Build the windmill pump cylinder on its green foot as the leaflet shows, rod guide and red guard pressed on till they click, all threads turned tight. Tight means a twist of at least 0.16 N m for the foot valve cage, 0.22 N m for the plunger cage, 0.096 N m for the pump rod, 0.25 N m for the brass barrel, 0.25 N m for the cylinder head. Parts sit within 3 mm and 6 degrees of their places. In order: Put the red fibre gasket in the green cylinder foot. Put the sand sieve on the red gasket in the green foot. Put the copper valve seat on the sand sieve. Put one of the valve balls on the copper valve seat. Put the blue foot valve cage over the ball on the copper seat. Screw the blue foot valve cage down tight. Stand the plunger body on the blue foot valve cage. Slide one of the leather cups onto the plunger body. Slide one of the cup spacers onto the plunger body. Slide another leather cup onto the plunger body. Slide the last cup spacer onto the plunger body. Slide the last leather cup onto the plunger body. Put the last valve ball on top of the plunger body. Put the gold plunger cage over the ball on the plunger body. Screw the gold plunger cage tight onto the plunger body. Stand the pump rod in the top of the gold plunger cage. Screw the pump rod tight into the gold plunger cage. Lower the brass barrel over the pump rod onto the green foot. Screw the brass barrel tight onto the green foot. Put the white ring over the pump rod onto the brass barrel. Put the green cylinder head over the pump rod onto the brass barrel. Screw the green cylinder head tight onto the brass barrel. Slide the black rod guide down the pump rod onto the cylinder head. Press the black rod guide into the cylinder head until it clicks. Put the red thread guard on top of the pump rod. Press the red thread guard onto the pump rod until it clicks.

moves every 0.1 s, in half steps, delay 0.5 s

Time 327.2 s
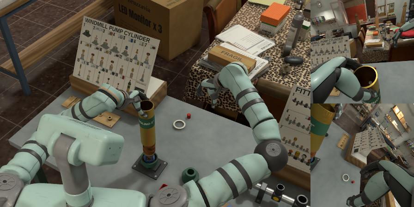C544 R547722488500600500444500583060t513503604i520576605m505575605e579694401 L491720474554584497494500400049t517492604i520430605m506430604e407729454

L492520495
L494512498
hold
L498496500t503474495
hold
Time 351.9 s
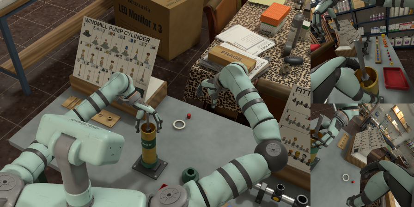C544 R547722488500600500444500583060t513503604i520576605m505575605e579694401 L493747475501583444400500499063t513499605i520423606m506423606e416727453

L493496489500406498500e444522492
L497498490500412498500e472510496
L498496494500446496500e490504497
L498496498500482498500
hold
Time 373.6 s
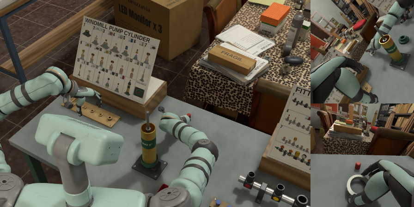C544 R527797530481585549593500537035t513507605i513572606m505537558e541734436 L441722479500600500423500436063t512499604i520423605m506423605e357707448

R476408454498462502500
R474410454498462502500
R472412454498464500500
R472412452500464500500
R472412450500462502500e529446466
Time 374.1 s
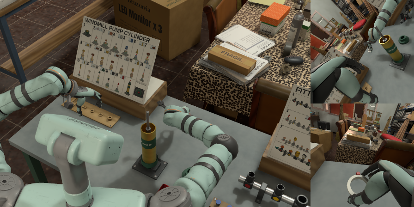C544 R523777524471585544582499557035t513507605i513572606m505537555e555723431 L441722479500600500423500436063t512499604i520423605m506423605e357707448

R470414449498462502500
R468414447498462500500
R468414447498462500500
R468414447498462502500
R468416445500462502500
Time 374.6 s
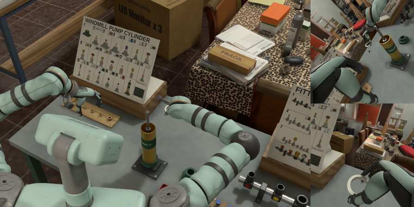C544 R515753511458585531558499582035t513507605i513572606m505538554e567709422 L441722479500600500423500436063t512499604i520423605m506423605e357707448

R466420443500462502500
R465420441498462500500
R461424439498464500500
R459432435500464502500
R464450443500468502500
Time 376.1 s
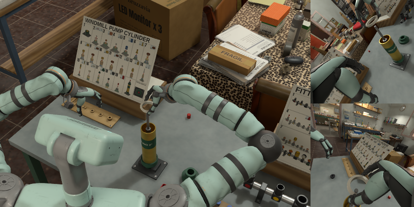C544 R494716474449585491482500598035t513507605i513572606m505538554e575690406 L441722479500600500423500436063t512499604i520423605m506423605e357707448

hold
hold
hold
R498498498
hold
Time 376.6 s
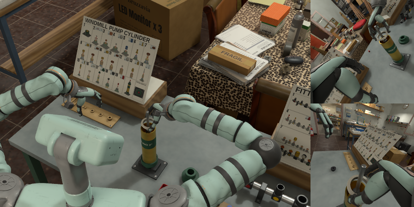C544 R494736474449585489480500598035t513507605i513572606m505538554e577698407 L441722479500600500423500436063t512499604i520423605m506423605e357707448

R498498496
R496498496
R496504496
R496512496
R498514498
R500510500
hold
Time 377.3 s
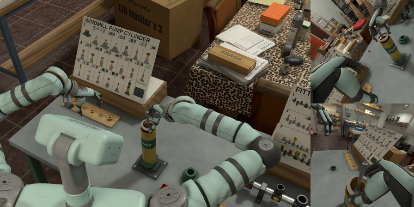C544 R493737474449585490480500598035t513507605i513572606m505538554e577698407 L441722479500600500423500436063t512499604i520423605m506423605e357707448

hold
R498498496
hold
hold
Rt500504500i500495500
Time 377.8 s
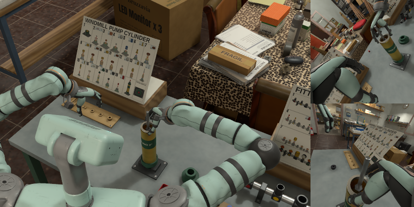C544 R493741474449585490480500598035t513507605i513572606m505538554e577700407 L441722479500600500423500436063t512499604i520423605m506423605e357707448

Rt500501500i500498500
Rt500499500i500501500
R498496498t500499500i500502500
Rt500498500i500502500
Rt500497500i500502500
Ri500502500
Rt500497500i500503500m500499503
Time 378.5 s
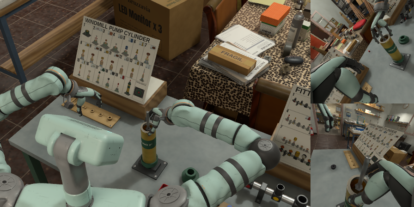C544 R493741474449585490480500598036t512506605i513572606m505538554e577700407 L441722479500600500423500436063t512499604i520423605m506423605e357707448

Ri500503500m500499506
Rm500499506
R502496498t500499500m500500505
R514492501
R530488504
R548482508m500500501
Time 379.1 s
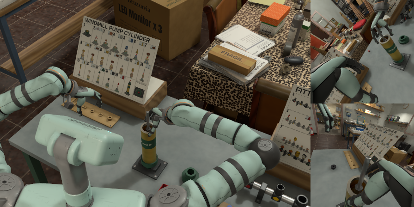C544 R493741474449585490480500598041t512503605i513576606m505537555e577700407 L441722479500600500423500436063t512499604i520423605m506423605e357707448

R559478509
R540484505
hold
hold
hold
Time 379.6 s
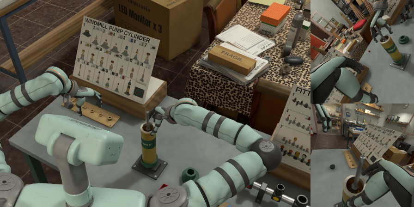C544 R496740474449585489480500598044t512501605i513578606m505537562e578699405 L441722479500600500423500436063t512499604i520423605m506423605e357707448

hold
hold
hold
R498498498
hold
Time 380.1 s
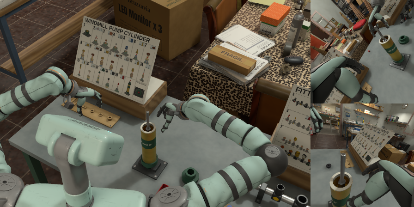C544 R505737476449585489480500598044t512501605i513578606m505537562e580698401 L441722479500600500423500436063t512499604i520423605m506423605e357707448

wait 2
Rt500499500i500501500m500500501
Rt500497500i502504500m500501510
Rt500493499i505508499m499512529
Rt501491499i505509499m499531539
Rt501492499i505507499m500549532
Rm501538515
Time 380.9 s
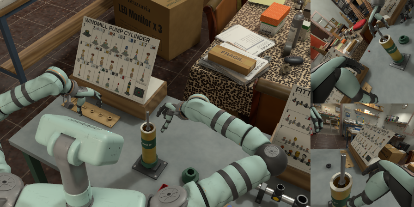C544 R505737476449585490480500598044t512501605i513578606m505537562e580698401 L441722479500600500423500436063t512499604i520423605m506423605e357707448

Ri502501500m501524502
Rm501511499
hold
hold
R513514489t499509501i500495501m500493500 L489474487502492500500
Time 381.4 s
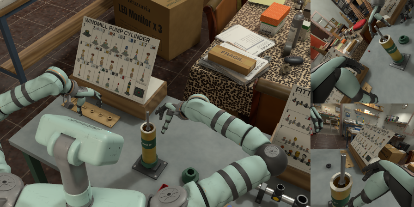C544 R505737476449585490480500598077t513491604i519588604m504573606e580698401 L441722479500600500423500436063t512499604i520423605m506423605e357707448

R532534478t499515501i500489501m500488500 L476448476502482500500
R547552468t500514501i500487501m500489500 L457430456500472500500
R557566462500500502500t500504500i500490500m500490500 L440420441500466500500
R561574461t500503500i500497500m500495500 L435428437500466500500
R561576461i500497500m500496500 L436444441498468500500
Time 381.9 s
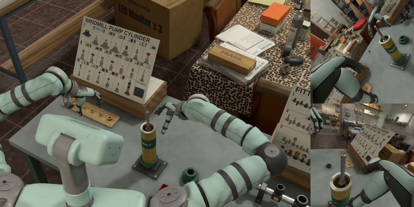C544 R505738476449585490480500598081t513490603i520589604m505589606e580698401 L440721478500600500424500435063t512499604i520423605m506423605e357707448

R559580463t500505500i500501500m500500499 L453468458498478500500
R557580464500500500500t500501500i500500499m500499500 L474490478498488500500
R553576470t500501500i500501500m500499500 L487500491
R542568475t500505500i500497500m500496500 L494504496498498502500
R525552484500498500500t500499500i500498500m500499500 L498502496
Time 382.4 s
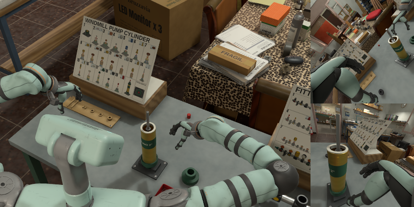C544 R520755467448585490480500598058t513504605i520574606m505574606e585701389 L427703465500600501445501417063t512499604i520423605m506423605e346689437

R511534491
R502516494500500500500
Rm500501500
hold
hold
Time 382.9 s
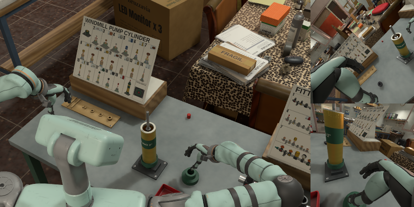C544 R534777459447584490480500598052t513508605i520573606m505572605e587707380 L421702461500600500452500412063t512499604i520423605m506423605e341685429

hold
L498498498
hold
L496498498
hold
hold
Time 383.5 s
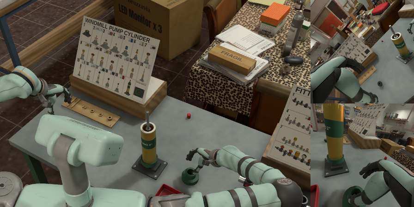C544 R534780458447584490480500598054t513506605i520572605m505573605e587710380 L421702461500600500452500412063t512499604i520423605m506423605e341684429

hold
R500522498
R500544498
R500544500e497530516
R500538498
R500528498
R498516498
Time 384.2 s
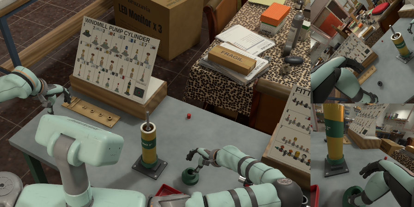C544 R534780458447584490480500598054t513506605i520572605m505573605e587710380 L421702461500600500452500412063t512499604i520423605m506423605e341685429

R498506498
hold
hold
hold
Rt500504500i500494500m500494500
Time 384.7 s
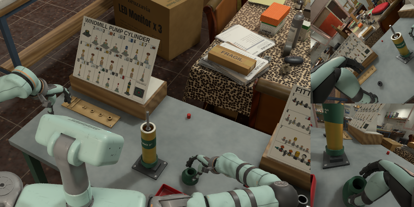C544 R535792458447584489480500598054t513506605i520572605m505573605e587717382 L421702461500600500452500412063t512499604i520423605m506423605e341685429

Rt500510500i500489500m500489500
Rt500511500i500488500m500488500
Rt500511500i500493500m500493500
Rt500502499i500499499m500499499
Rt501510498i500495499m500496498
Rt501518496i499491498m500492497
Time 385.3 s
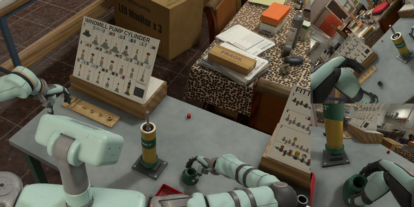C544 R535793458447584490480500598053t513506605i520571605m505572605e587718383 L421702461500600500452500412063t512499604i520423605m506423605e341685429

Rt501520496i499490498m500490497
R500490498t501521496i499488498m500489497
R500480498
R498464500500498500500
R498448500500496500500
R498428498500492500500
R496408500500488500500t504521495
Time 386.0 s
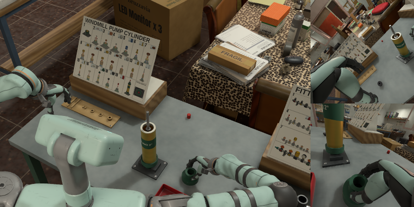C544 R535793458447584490480500598038t513514604i520564605m505564605e587718383 L421702461500600500452500412063t512499604i520423605m506423605e341685429

R492398501500486500500
R490396503500484500500
R488396505500484500500
R484396505500484500500
R479396506500484502500
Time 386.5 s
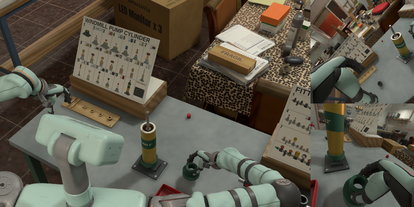C544 R535782458447584488477500597037t511513604i520562605m506563605e587712381 L421702461500600500452500412063t512499604i520423605m506423605e341685429

R475396508500484502500
R471398510500484500500e494486526
R467400511500486500500e491490537
R461402515500486502500e488494547
R453408516500484502500e486496555
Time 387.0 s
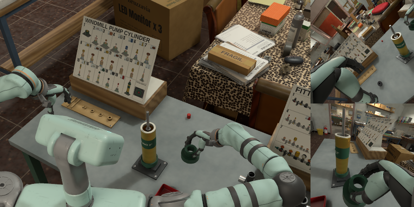C544 R532755459451585480463500593037t512513604i520562605m506563605e586701380 L421702461500600500452500412063t512499604i520423605m506423605e341685429

R446412518500484500500
R440416519500486500500
R430426523500486500500
R422438526500484500500
R420454528502486502500
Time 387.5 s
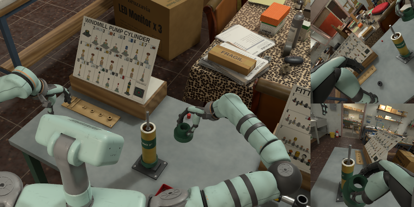C544 R524728463453584473450500587037t513513604i520562605m506563605e584697387 L421702461500600500452500412063t512499604i520423605m506423605e341685429

R422474528502488502500t504521496i498489498
R438494519500490500500
R465504509
R488524501502498502500
R498552496
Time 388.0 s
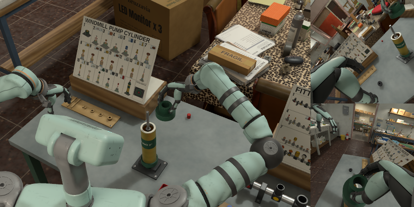C544 R507708469459584466437501578037t513513604i520562605m506563605e576695408 L421702461500600500452500412063t512499604i520423605m506423605e341684429

R502570496e510532495
R502578498
R500572498
R500552498
R500528498
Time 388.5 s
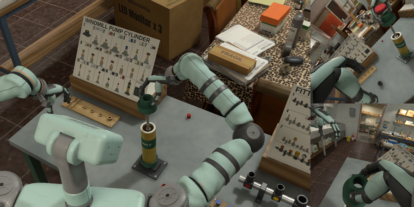C544 R493708474461584462431501573037t514513605i520563605m506563605e568696419 L421702461500600500452500412063t512499604i520423605m506423605e341684429

hold
R498498496
Rt501521496
R500494498
hold
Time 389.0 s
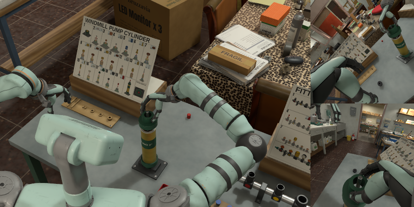C544 R493728474460584463431500573037t514513605i520563605m506563605e571706417 L421702461500600500452500412063t512499604i520423605m506423605e341684429

hold
hold
R502494498
hold
R500494496
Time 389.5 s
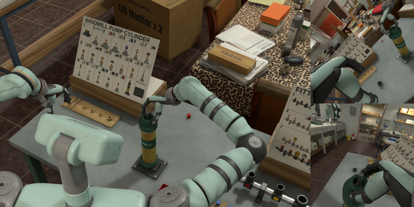C544 R493730474461584463431500573037t513513605i520562605m506563605e571707417 L421702461500600500452500412063t512499604i520423605m506423605e341684429

hold
hold
Re495524508
Re491550513
Re485560517
Re478564518
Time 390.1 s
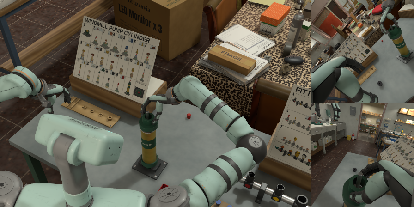C544 R494730474461584463431500573037t513513605i520562605m506563605e571707417 L421702461500600500452500412063t512499604i520423605m506423605e341684429

Re474564518
Re471560518
hold
hold
hold
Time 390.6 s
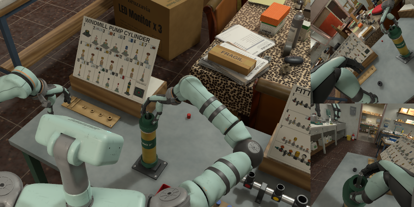C544 R494730474461584463431500573037t513513605i520562605m506563605e570715419 L421702461500600500452500412063t512499604i520423605m506423605e341685429

R498494498496500498500
R496496498492500497500
R496504498
R498510498
R500512498
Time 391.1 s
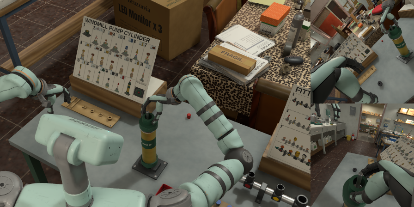C544 R494730474461584463431500573037t513513605i520562605m506563605e566727421 L421702461500600500452500412063t512499604i520423605m506423605e341684429

R500512496
R500510496
R498504498
R498500498
hold
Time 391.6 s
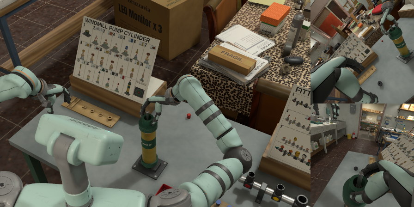C544 R493732474462583460431503573037t513513605i520562605m506563605e565727422 L421702461500600500452500412063t512499604i520423605m506423605e341684429

hold
R502498496500532500500e518510477
R504498494500566500500t504522495m499491498
R505496492500578500500
R505498490500578500500e533484463
R503498492500576500500e522480478
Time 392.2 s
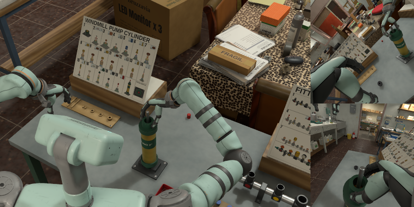C544 R493735474461583460431503573037t512513605i520562605m506563605e565729421 L421702461500600500452500412063t512499604i520423605m506423605e341684429

R501498492500578500500e510472495
R501498492500578500500e497468514
R501498492498572500500
R500496494498544500500
R500496498
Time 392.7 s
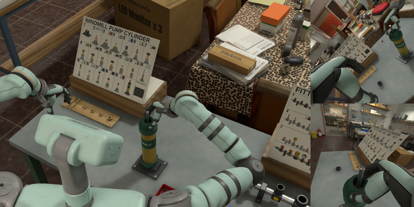C544 R493735474446583486479503598037t512513605i520562605m505563605e573727412 L421702461500600500452500412063t512499604i520423605m506423605e341685429

R500496498500502502500
hold
hold
R500500498t503516497i499492498m500493498
Rt501506500i500497500m500498500
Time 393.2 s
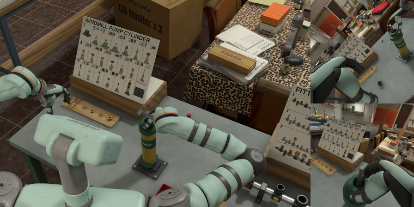C544 R494735474449583521542502591037t513513605i520562605m505563605e573719415 L421702461500600500452500412063t512499604i520423605m506423605e341684429

R500498498t500499500i500501500m500501500
Rt500499500i500501500m500501500
Rt500499500i500502500m500502500
Rt500498500i500503500m500503500
Rt500495500i500506500m500507500
Rt500494500i500508500m500510500
Rt500496500m500511500
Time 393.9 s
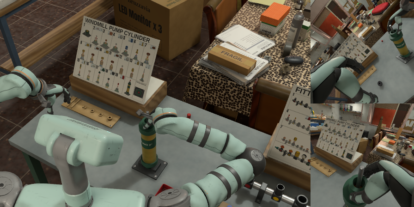C544 R494735474448583522542503590040t513511605i520563606m505564605e572719415 L421702461500600500452500412063t512499604i520423605m506423605e341684429

Rt500499500m500509500
R504498500500500498500
R525494512502496496500m500499501
R540490521504492494500m500496501
R515492511502492494500m500496500
R480496502500492498500t500507500
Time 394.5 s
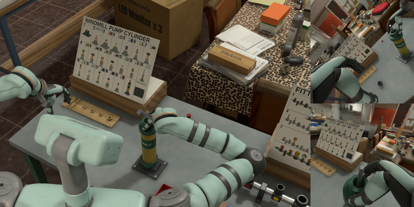C544 R494735474448583522542503590055t512505605i520572606m505574605e572719415 L421702461500600500452500412063t512499604i520423605m506423605e341684429

R463498513500490500500t502508500
R460500519502490500500t504508500
R461498483502492500500t506511501
R467498441500492500500t504512500
R500498448500490500500t501503500
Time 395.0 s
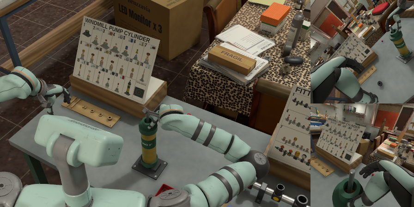C544 R497734476450584520537500593060t510501604i520573606m505574605e574719412 L421702460500600500452500412063t512499604i520423605m506423605e341684429

R536496475500490500500t499498500
R550496476500490500500t499496500m499494500
R548496476500490500500m499492500
R534494523500490500500i498492500m499492499e507516487
R514496571500492500500i499490500m500498500
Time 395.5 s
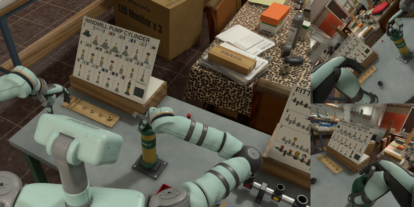C544 R488735471449584516529500596052t514510604i520573606m505576605e571720417 L421702461500600500452500412063t512499604i520423605m506423605e341685429

R486498555500492500500i500497500m500501500
R465498513500490500500
R457500505500490500500i500502500
R457498509502492500500t505505501i500501500
R464498473502492500500t507508501
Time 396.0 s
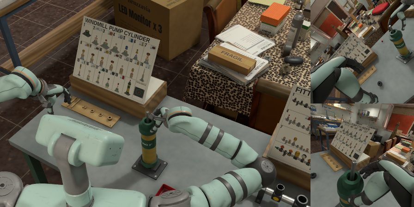C544 R499734473447584511519500598053t513506604i520573605m505571605e578720406 L421702460500600500452500412063t512499604i520423605m506423605e341684429

R479498436500492500500t505510501
R510498451500492500500t501503500
R539496483500490500500t499500500
R553496488500490500500t498498500
R553496488500492500500m498492499
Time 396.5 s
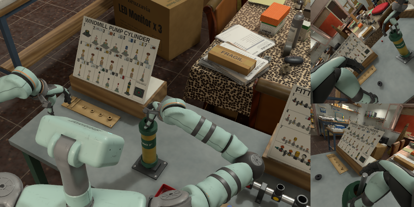C544 R491734477447584505510500600058t511502604i520572605m505572605e572723415 L421702460500600500452500412063t512499604i520423605m506423605e341685429

R528496530500492502500i499492501m499492500
R498496572500490500500i499490501m500498500e464528553
R476498550500490500500i500497500
R463500505500492500500i500501500m500502500
R456498495502492500500i500502500
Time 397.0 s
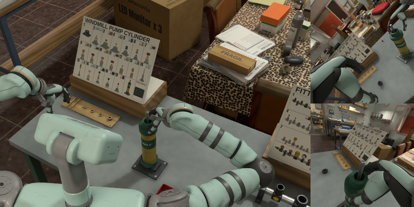C544 R496735470447585501501500600059t513507605i521580605m506576605e578722406 L420702461500600500452500412063t512499604i520423605m506423605e341685429

R456498499502492500500t505506500m500501500
R471498464500492500500t507509501
R493496431500492500500t506511501
R522496456500490500500t501504500
R543498493500490500500t499500500
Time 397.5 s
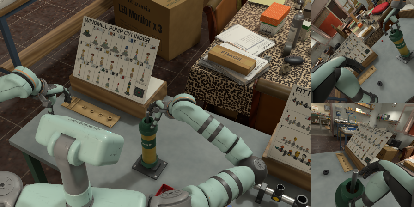C544 R494735478446584495492500600059t508500604i520572605m505572605e574725412 L421702461500600500452500412063t512499604i520423605m506423605e341685429

R554498500500490500500t498498500m499493500
R552496500500490500500i499496500m499491499
R519496536500492500500i499492500m499491499
R482498569500492500500i499490501m500497500e452520568
R465498541500490500500i500497500m500501500
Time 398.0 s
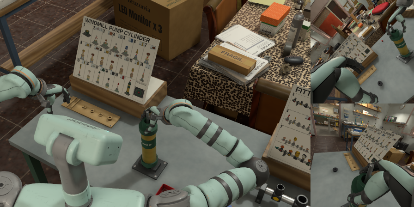C544 R491735469447584491484500599055t515508605i520573605m506579606e575725410 L420702461500600500452500412063t512499604i520423605m506423605e341685429

R462498497500490498500i500500501
R459498487500492498500i500502500m500502500
R457498489500492500500t505505501
R479498458502492500500t507509501
R507498432500492500500t506510501
